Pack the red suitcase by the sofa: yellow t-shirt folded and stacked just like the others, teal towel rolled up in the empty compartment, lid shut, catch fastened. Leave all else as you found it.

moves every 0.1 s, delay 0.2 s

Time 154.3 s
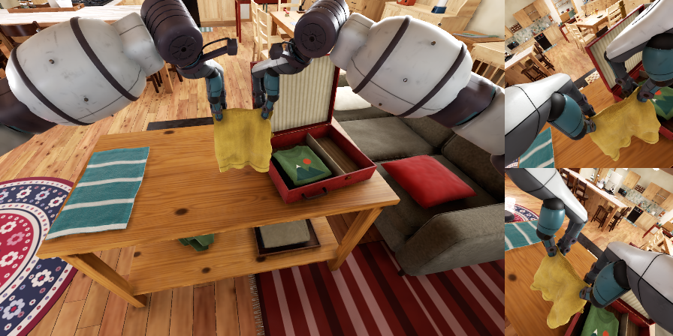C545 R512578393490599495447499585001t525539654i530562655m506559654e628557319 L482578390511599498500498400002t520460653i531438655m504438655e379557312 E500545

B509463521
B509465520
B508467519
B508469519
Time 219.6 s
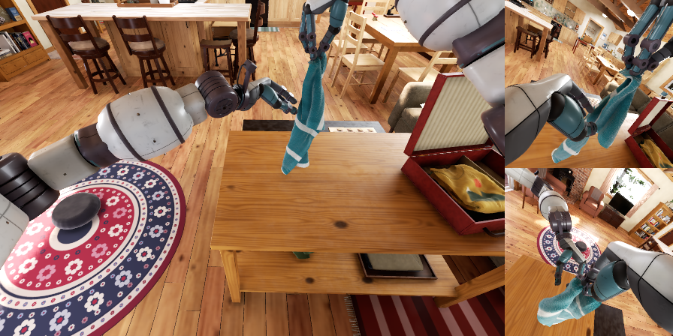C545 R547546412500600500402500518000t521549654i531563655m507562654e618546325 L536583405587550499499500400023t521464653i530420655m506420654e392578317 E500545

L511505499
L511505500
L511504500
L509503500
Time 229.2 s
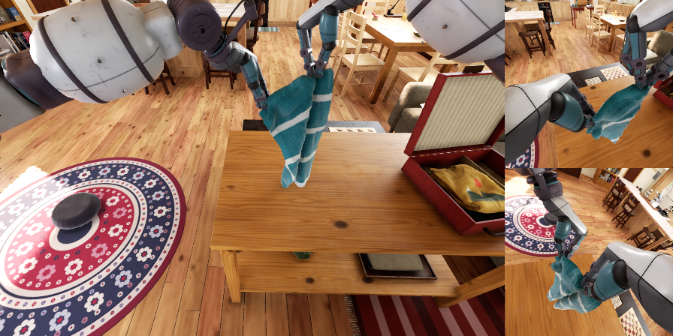C545 R543549390511599487434517573000t522549654i531563655m507561654e632545316 L511569389544587480487484402000t521449654i530435656m507442651e384544319 E500545

R497504485497510498500 L489484487497504508500
R498503484498510498500 L491483486498505508500
R499503484497509498500 L493483486498505508500e504479502
R499503483497509498500 L495482485498505509500
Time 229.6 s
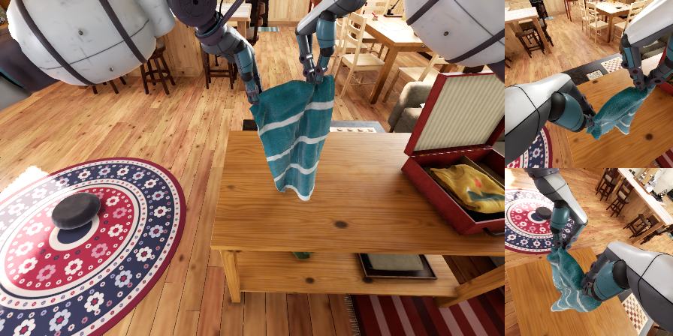C545 R542551384512598482445521581000t522549654i531563655m507561654e633545315 L507563384533591474483479404000t521449654i530435656m507441651e384538319 E500545

R500503483497509498500 L496483485498505509500
R499503483497509498500e505495496 L497483484498505509500
R500503484497509498500 L498483484498505509500
R500502484497509499500 L499482483499504509500
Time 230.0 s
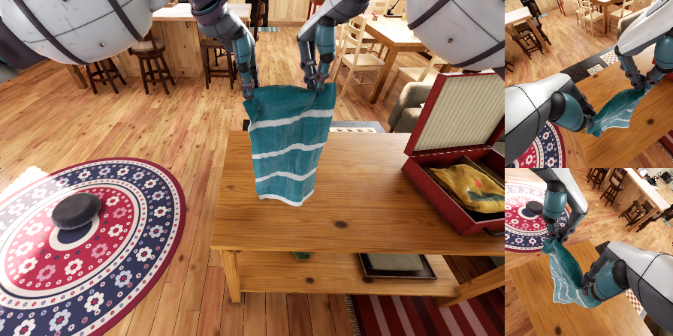C545 R542552378512597478455525586000t522549654i531563655m507562654e634545314 L504557378522593471480475405000t521449654i530435656m507441651e385532319 E500545

R500502484497508499500 L499484483499504509500
R500501485497507499500 L500485485499504508500
R500501488498506499500t504537483 L500488487499504506500
R500502491499505499500e504495497 L500491491499503505500
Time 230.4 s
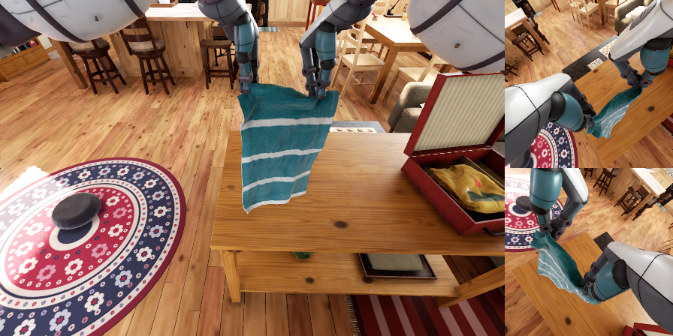C545 R542553371510596472466530589000t522549654i531563655m507562654e636543313 L503550371508595469478471407000t521448653i530434656m507441652e389523321 E500545

R500501494499503499500e504492497 L500494494
Re503493498 L500497497
hold
hold
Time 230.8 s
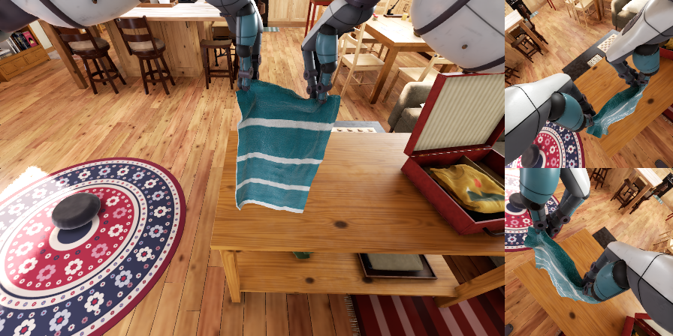C545 R542553368510595471471531591000t522549654i531563655m507562654e637541312 L503547368503595468476470408000t521448653i530434656m507441652e390521321 E500545

hold
hold
hold
hold
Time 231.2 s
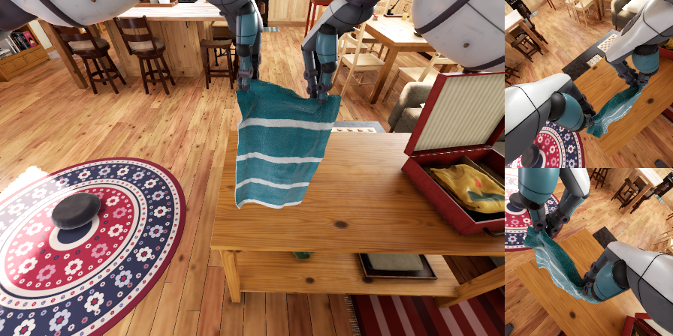C545 R542553368510595470471531590000t522549654i531563655m507562654e637541312 L503547368503595468476469408000t521448653i530434656m507441652e391521321 E500545

hold
hold
hold
hold
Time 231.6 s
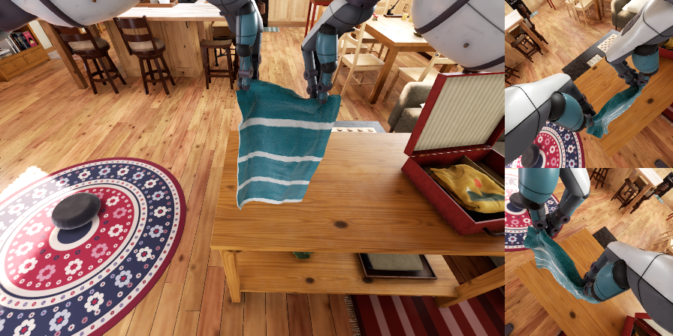C545 R542553368510595470471531590000t522549654i531563655m507562654e637541312 L503547368503595468476469408000t521448653i530434656m507441652e391521321 E500545

hold
hold
hold
hold
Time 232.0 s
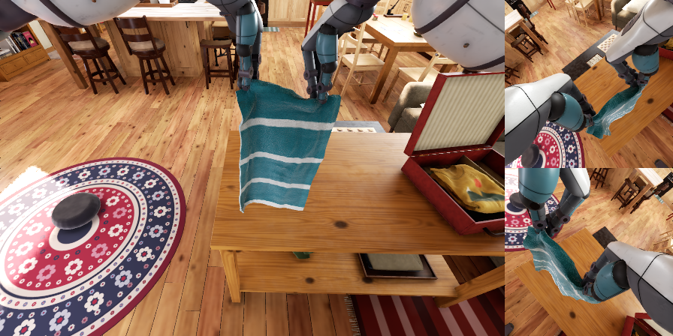C545 R542553368510595470471531590000t522549654i531563655m507562654e637541312 L503547368503595468476469408000t521448653i530434656m507441652e391521321 E500545

hold
hold
hold
hold
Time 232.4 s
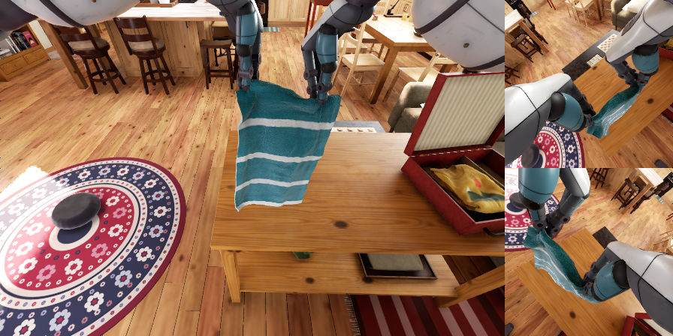C545 R542553368510595470471531590000t522549654i531563655m507562654e637541312 L503547368503595468476469408000t521448653i530434656m507441652e391521321 E500545

hold
hold
hold
hold
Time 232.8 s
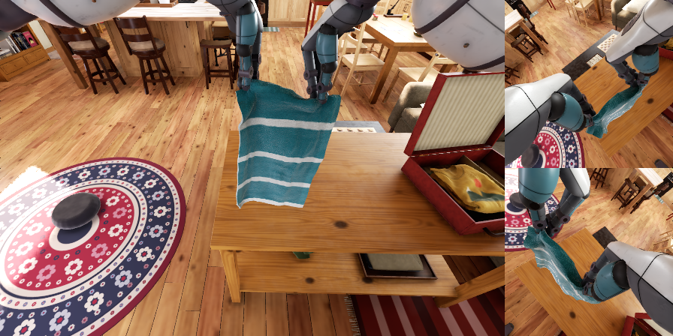C545 R542553368510595470471531590000t522549654i531563655m507562654e637541312 L503547368503595468476469408000t521448653i530434656m507441652e391521321 E500545

hold
hold
hold
hold
